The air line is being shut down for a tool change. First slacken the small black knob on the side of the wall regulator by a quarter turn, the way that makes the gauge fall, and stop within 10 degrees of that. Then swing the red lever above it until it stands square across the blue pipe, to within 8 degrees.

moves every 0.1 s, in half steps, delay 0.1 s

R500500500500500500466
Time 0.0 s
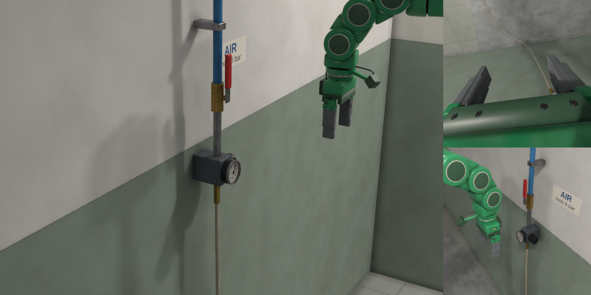C522 R569659672500600500451500413094e631572649

R493502502500496500500
R483502507500492500500
R466502514501482503500
R445504520503472505500
R434506523502466507500
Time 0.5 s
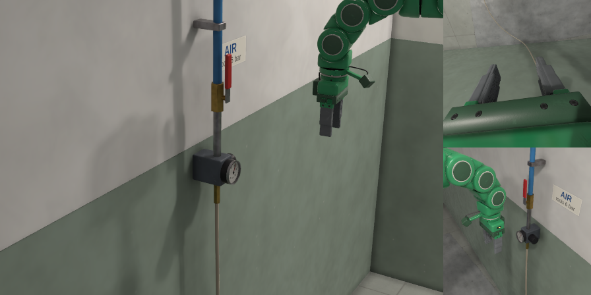C522 R564660674499600500460500409060e628574651

R431508524502464507500
R431510524501462509500
R431508524501462509500
R436510524501462509500
R438512524503462509500
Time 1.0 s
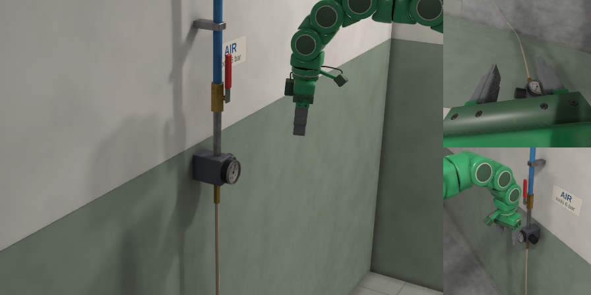C522 R545662680493600500493500400060e615580659

R441510521503462511500
R443514520503462511500
R445516520503464511500
R448514517503464511500
R451514516504462514500
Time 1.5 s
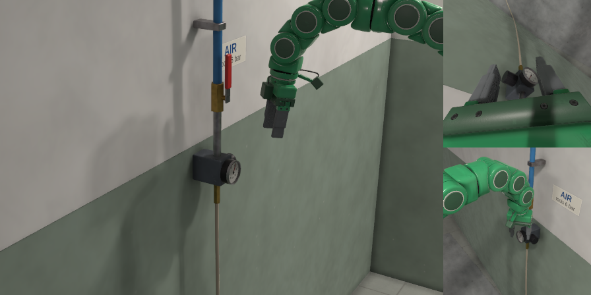C522 R530666686484599498527503404060e605587665

R455516515504464514500
R458518514504464514500
R458518512504464514500
R461518511503464516500
R465518510503464516500
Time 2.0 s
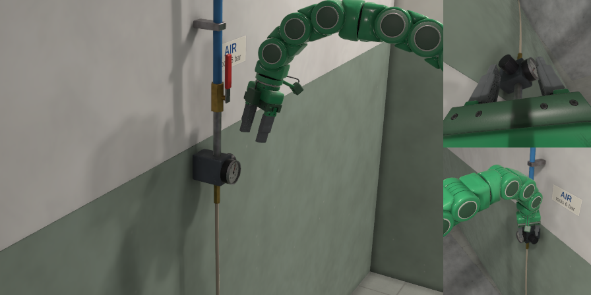C522 R518670690474596494557511419060e599594671

R468518509503464516500
R470518509505466516500
R472516508505468516500
R477516505504472514500
R484514503503478511500
